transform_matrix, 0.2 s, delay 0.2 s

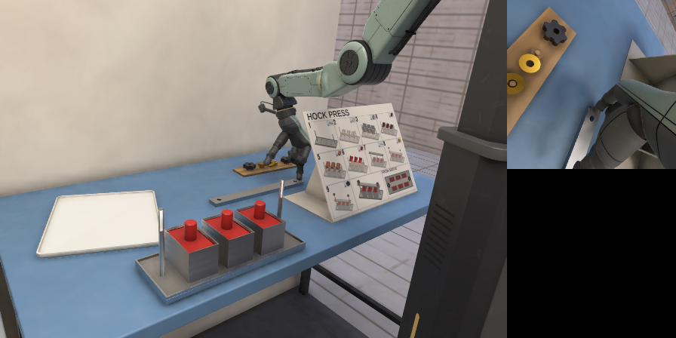R 541 153 52, -38 36 -85, 8 -91 -42, 79, tips 20 -13 147, 20 117 151, 8 52 90, -13 48 80. Base. Camera -546 529 448, 91 -23 -33, -22 -97 6
matrix: 0.921 0.079 -0.381 0.541 0.226 -0.906 0.357 0.153 -0.317 -0.415 -0.853 0.052; gripper: 0.079; thumb: 0.020 -0.013 0.147; index: 0.020 0.117 0.151; middle: 0.008 0.052 0.090; ring: -0.013 0.048 0.080
base: 0.000 0.000 0.000

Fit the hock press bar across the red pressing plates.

matrix: 0.901 0.057 -0.430 0.517 0.224 -0.910 0.348 0.205 -0.372 -0.410 -0.833 0.047; gripper: 0.076; thumb: 0.019 -0.013 0.147; index: 0.021 0.113 0.152
